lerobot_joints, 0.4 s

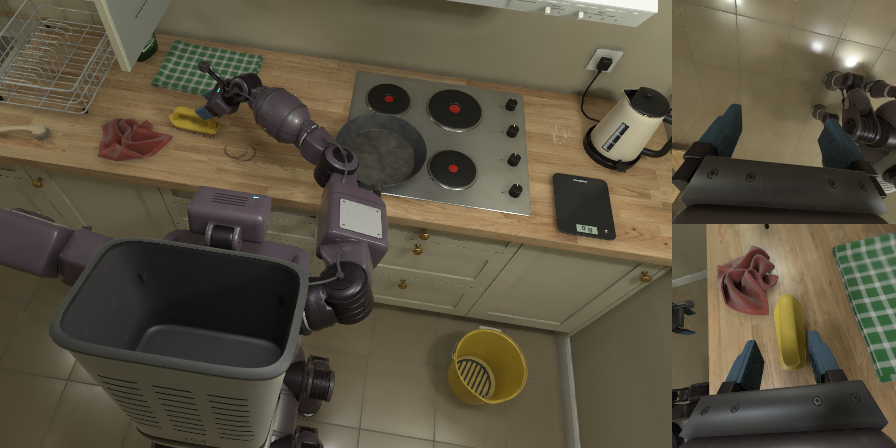R joints 97 13 -57 56 -84 53 -33, 728 247 1038, 7 77 -63, 100 -9 0, 56. L joints 5 104 -55 120 55 -27 48, 275 529 726, -1 1 -100, 0 -100 -1, 94. Torso joints 180. Camera -258 -222 2134, 51 3 -86, 14 -99 6
{"right_j1.pos": 97.0, "right_j2.pos": 12.8, "right_j3.pos": -56.7, "right_j4.pos": 55.9, "right_j5.pos": -84.1, "right_j6.pos": 52.7, "right_j7.pos": -32.9, "right_grip.pos": 59, "left_j1.pos": 4.6, "left_j2.pos": 103.6, "left_j3.pos": -55.4, "left_j4.pos": 120.2, "left_j5.pos": 54.5, "left_j6.pos": -27.1, "left_j7.pos": 47.8, "left_grip.pos": 100, "t1.pos": 179.6}

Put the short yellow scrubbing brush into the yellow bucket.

{"right_j1.pos": 95.8, "right_j2.pos": 6.8, "right_j3.pos": -57.6, "right_j4.pos": 47.7, "right_j5.pos": -84.6, "right_j6.pos": 49.4, "right_j7.pos": -36.9, "right_grip.pos": 59, "left_j1.pos": 4.5, "left_j2.pos": 103.6, "left_j3.pos": -55.4, "left_j4.pos": 120.2, "left_j5.pos": 54.5, "left_j6.pos": -27.1, "left_j7.pos": 47.9, "left_grip.pos": 100, "t1.pos": 179.5}
